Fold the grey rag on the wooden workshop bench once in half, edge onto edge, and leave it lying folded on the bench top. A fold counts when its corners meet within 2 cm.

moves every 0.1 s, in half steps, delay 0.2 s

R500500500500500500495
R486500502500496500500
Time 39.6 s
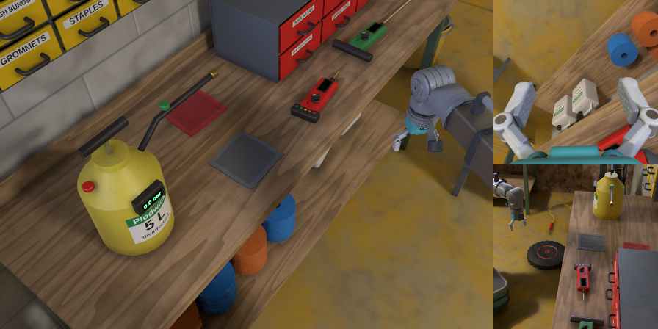C548 R588708445500600500401500490070e596659421

R463500506500492500487
R435500510500486500500
R415500515500480500488
R404500516500478500500
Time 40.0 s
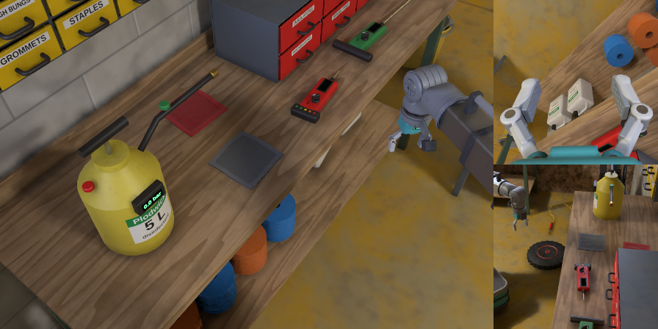C548 R580708446500600500401500484057e589659423

R402500518500478500487
R402500518500478500500
R402500518500478500487
R401500516498478501500
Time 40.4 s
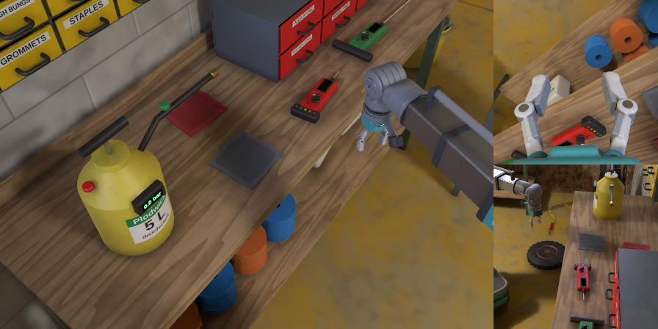C548 R559708450500600500405501467041e570659428

R402500515500478503487
R402500515501476502500
R404500516500476500500
R402500518500478500500
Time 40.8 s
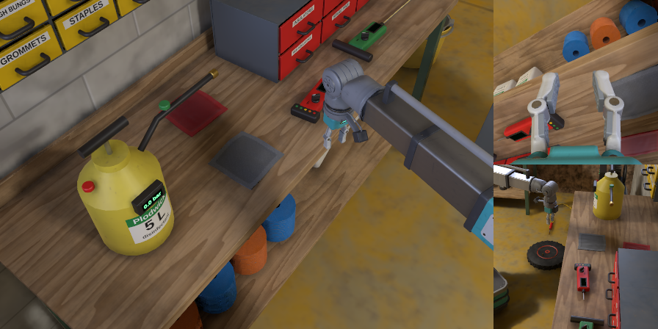C548 R537708453500600500413500451025e551659432

R402500518500478500500
R401500516498478501500
R404500516498478501500
R404500516500478500500
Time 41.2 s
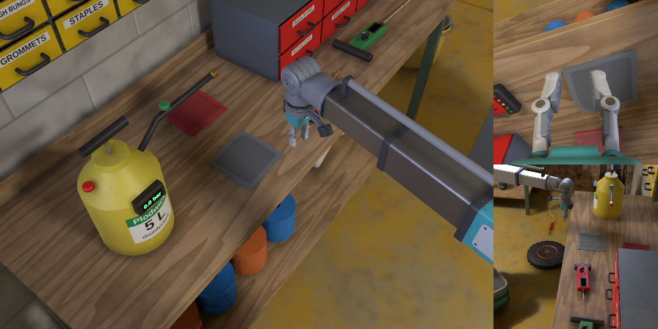C548 R515708457500600500422500437025e531659438

R401500516501478502500
R412500514501480502500
R433500510500484500500
R461498507500490500500
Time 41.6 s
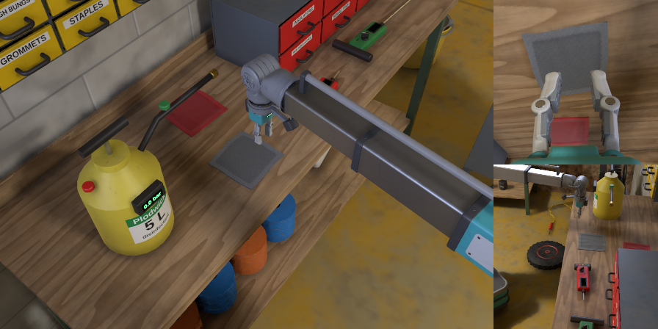C548 R494708460500600500433500425025e511659442

R484500503
hold
hold
hold
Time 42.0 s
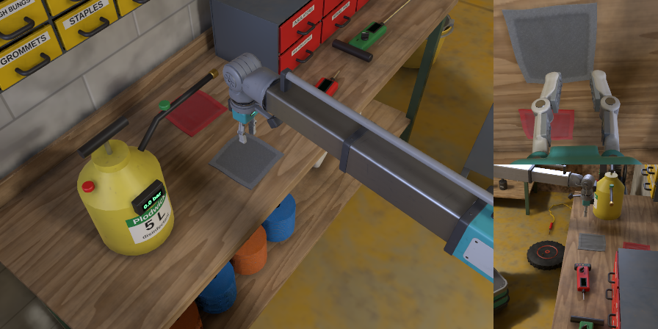C548 R489708461500600500437500423025e506659443

R500508500e501508502
R500520500e501522502
R500536500e501534502
R500548500e501542502
R500556500e500546500
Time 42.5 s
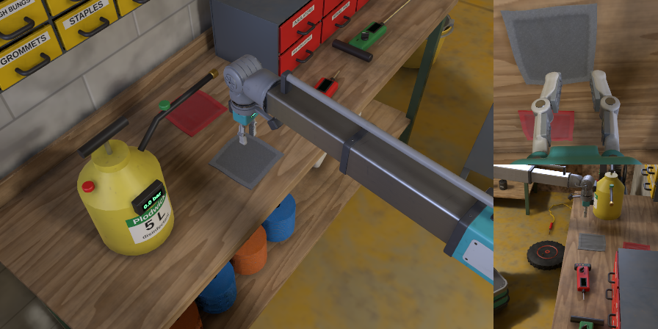C548 R489711461500600500437500423025e506663443

R500556500e500544500
R500556500e500544500
R500556500e500544500
R500558500e500544500
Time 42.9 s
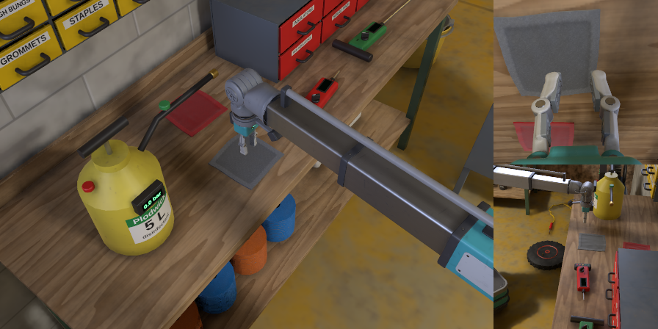C548 R489721461500600500437500423025e506673443

R500556500e500544500
R500556500e500544500
R500556500e500544500
R500554500e500544500
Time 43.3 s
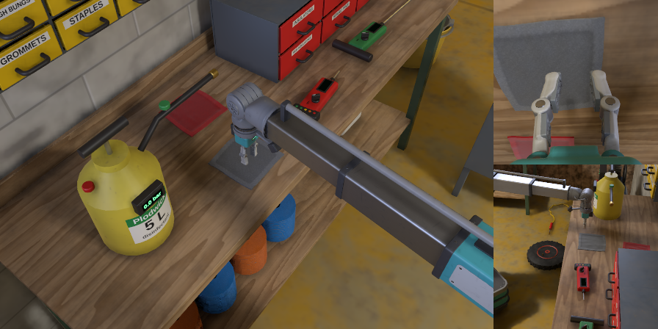C548 R489731461500600500437500423025e506683443

R500548500e500544500
R500536500e500536500
hold
hold
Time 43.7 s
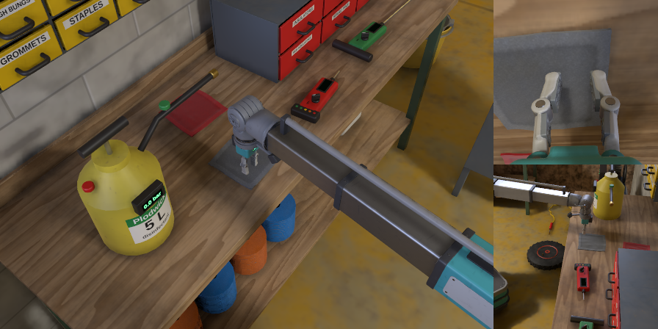C548 R489741461500600500437500423025e506693443

hold
hold
hold
R478500508
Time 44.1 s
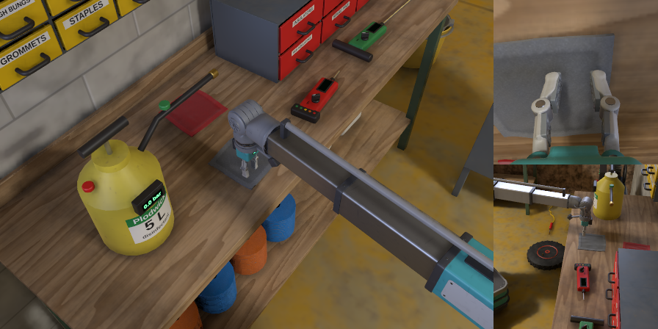C548 R489742461500600500437500423025e506693443

R456500516
R446500523
R452500520498500501500
R471500512
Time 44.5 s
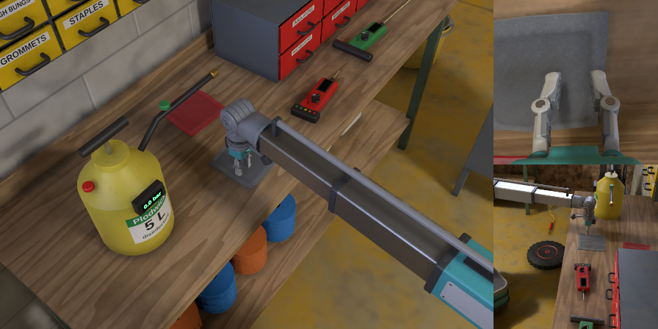C548 R482742464500600500437500423025e499693447

R490500503
hold
hold
hold
